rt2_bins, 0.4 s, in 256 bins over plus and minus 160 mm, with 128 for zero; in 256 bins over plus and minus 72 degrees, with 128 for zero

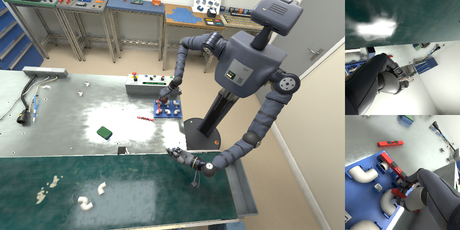R 287 -376 49, -5 0 -100, 89 -44 -5, 10, tips 15 33 124, 24 57 125, 7 59 125, -10 40 65, -21 39 59. L 648 -6 266, 22 -91 35, -1 36 93, 0, tips 15 -36 125, 16 -58 126, 7 -44 74, -10 -40 66, -21 -40 59. Base. Camera 899 121 1011, -48 -30 -83, -67 73 13

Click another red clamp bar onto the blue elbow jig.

0 130 130 140 128 128 128 255 128 129 127 128 126 127 128 127 127 128 128 124 129 128 125 128 128 128 128 128 128 255 128 128 128 128 128 128 128 128 128 128 128 128 128 128 128 128 128 128
